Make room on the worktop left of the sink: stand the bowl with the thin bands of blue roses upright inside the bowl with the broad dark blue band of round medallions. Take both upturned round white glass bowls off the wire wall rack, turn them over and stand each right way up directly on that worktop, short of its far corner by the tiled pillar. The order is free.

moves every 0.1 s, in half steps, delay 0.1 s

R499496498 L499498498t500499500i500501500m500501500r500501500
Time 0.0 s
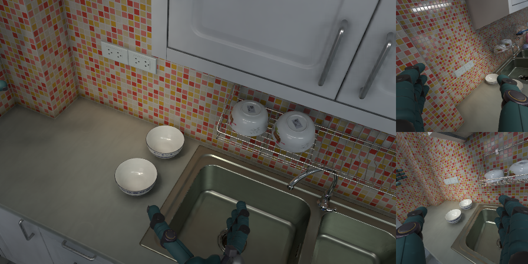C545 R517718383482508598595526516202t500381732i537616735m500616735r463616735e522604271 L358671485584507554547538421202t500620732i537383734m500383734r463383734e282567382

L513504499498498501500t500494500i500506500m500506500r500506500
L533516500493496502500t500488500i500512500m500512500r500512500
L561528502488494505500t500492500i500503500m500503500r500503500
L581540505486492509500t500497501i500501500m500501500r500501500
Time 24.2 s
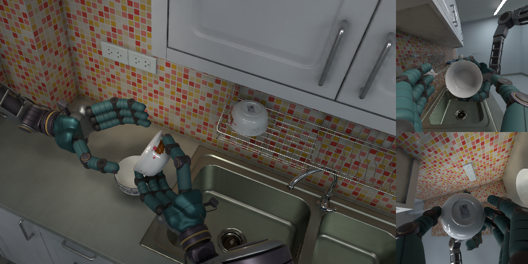C545 R488716430458476587462592507122t500426734i537584735m500576735r463576735e530636305 L463709440592486465467515407170t500600732i537402735m500402734r463402735e330629435

hold
hold
R496496499
R496498501
hold
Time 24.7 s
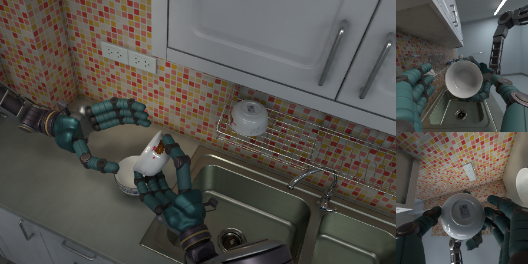C545 R489716430457477587462592506122t500426734i537584735m500576735r463576735e530636305 L463709440592485465467515407170t500600732i537402735m500402734r463402735e330629435

R496496499
hold
hold
L511498490
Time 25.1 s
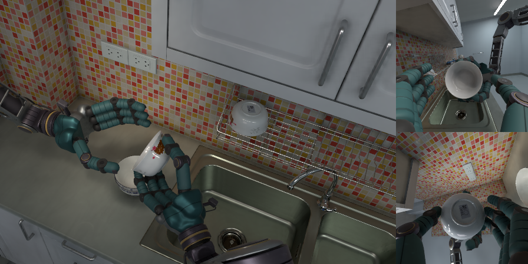C545 R488716430457477587462592506122t500426734i537584735m500576735r463576735e530636305 L463709440592485465467515407170t500600732i537402735m500402734r463402735e330629435

L525500483502498500500
L539504474
L545508474501498502500
L544510478
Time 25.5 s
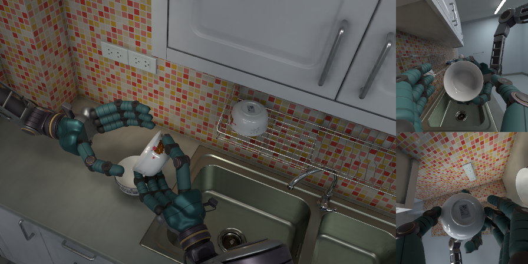C545 R488716430457477587462592506122t500426734i537584735m500576735r463576735e530636305 L468710438593486465468516407170t500600732i537402735m500402734r463402735e332630435

L539508485
L529506489
L521504489
L510500492
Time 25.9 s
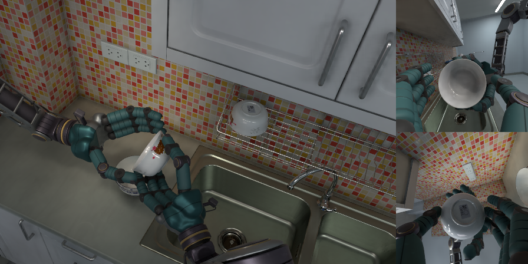C545 R488716430457477587462592506122t500426734i537584735m500576735r463576735e530636305 L477712434593486465467515407170t500600732i537402735m500402734r463402735e338633435

hold
L496496499
hold
hold
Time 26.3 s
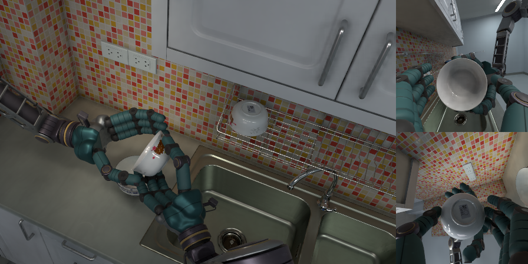C545 R488716430457477587462592506122t500426734i537584735m500576735r463576735e530636305 L479713433593487466468516407170t500600732i537402735m500402734r463402735e339633435

Lt500484503m500512502r500512502
Lt500483504
Lt500483503m500512502r500512502
Lt500483502m500512501r500512501
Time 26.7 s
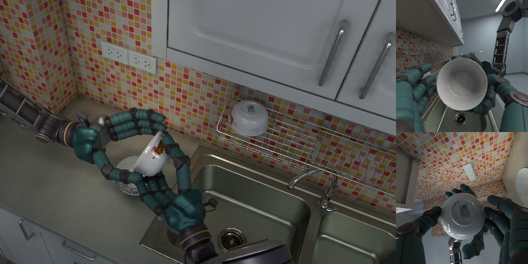C545 R488716430457477587462592506122t500426734i537584735m500576735r463576735e530636305 L479713434593487466468515407152t500590734i537402735m500411736r463410736e339633435

Lt500483502m500512501r500512501
Lt500483501m500512501r500512501
Lt500483501m500512501r500512501
Lt500483501r500512500
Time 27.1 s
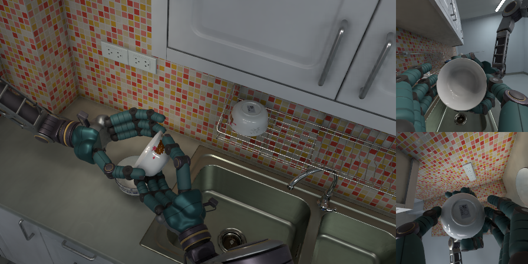C545 R489716430457477587462592506122t500426734i537584735m500576735r463576735e530636305 L478713433593487465468515407132t500577736i537402735m500417737r463424737e339633435

Lr500512500
Lt500483500r500511500
Lt500483500
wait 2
Rt500481498m500511500r500511500
Rt500480498m500513499r500513499
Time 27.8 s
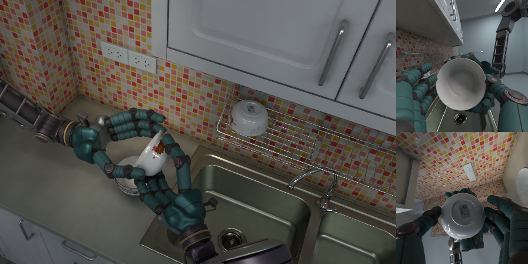C545 R489716430457477587462592506122t500426734i537584735m500576735r463576735e530636305 L478713433593487465467516407132t500576737i537402735m500416737r463425738e339633435

Rm500513499r500513499
Rt500489498m500506499r500506499
Rt500502499m500499500r500499500
Rt500507500m500497500
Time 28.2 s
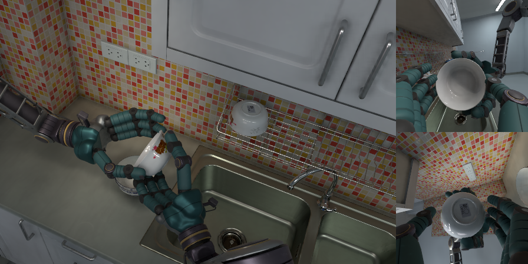C545 R488716430457477587462592506153t500407732i537584735m500589734r463588734e530636305 L478713434593487466468515407132t500576737i537402735m500416737r463425737e339633435

Rt500508500
Rt500506500
hold
hold
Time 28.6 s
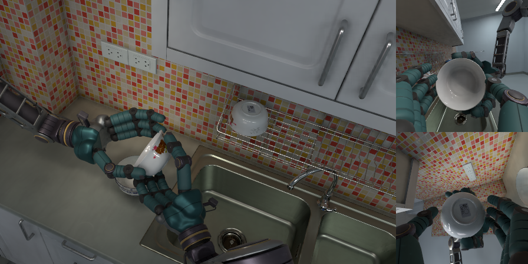C545 R488716430457477587462592506143t500416732i537584735m500586734r463586735e530636305 L478713434593487466468515407132t500576737i537402735m500416737r463425737e339633435

hold
R505502481t500499500i500497500m500497500r500497500 L478484505500498502500
R518506461500500498500t500501500i500496500m500495500r500495500 L458474513499494504500
R536506443502500490500m500495500r500495500 L435466530497488512500
R549500442503498480500i500499500m500498500r500499500 L427468538496484518500
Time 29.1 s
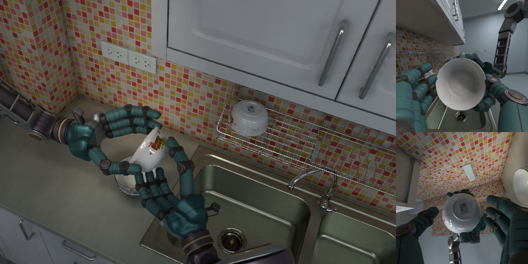C545 R491717426457477587463593506139t500416732i537581735m500583734r463583735e531636303 L474710436594489469470514406132t500576737i537402735m500416737r463425737e336629435

R557490458505496470500t500508501i500495501m500496501r500496501 L439484555494480523500
R557482479505496464500t500499500i500499500m500499500r500499500 L460508564494478525500
R555476495505496460500t500505500i500496500m500495500r500495500 L476524572493476527500
R552476498505496460500t500497500i500502500m500501500r500500499 L482528574493474527500
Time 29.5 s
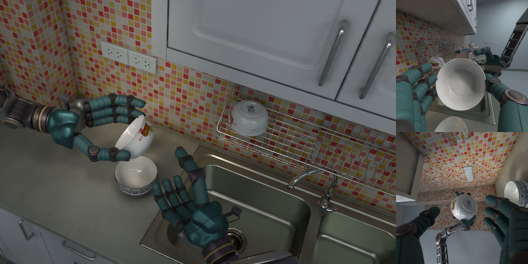C545 R502716418451484586483598508133t500419732i537579735m500580735r463580735e530630298 L464710447599504484484506402132t500576737i537402735m500416737r463425737e326613430

R550474496505496460500t500498500i500502500m500501500r500501500 L481526570493472529500
R549472493505498460500 L482524568493472529500
R551472494505498460500 L481524570493472529500
R551474494505498460500 L481528570493472529500
